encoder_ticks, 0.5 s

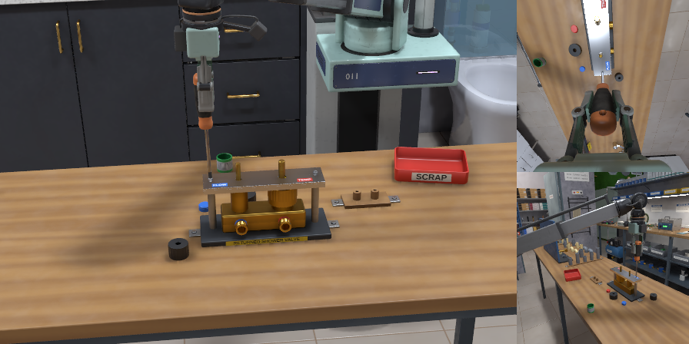R joints 30 108 245 245 0 -107 63, 832 -457 273, 0 -1 -100, 100 -5 0, 30. Torso joints 503. Base. Camera 2130 -461 798, -89 6 -46, 8 100 -2
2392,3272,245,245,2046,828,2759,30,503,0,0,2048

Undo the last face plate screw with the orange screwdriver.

2392,3271,244,244,2047,826,1931,21,503,0,0,2048
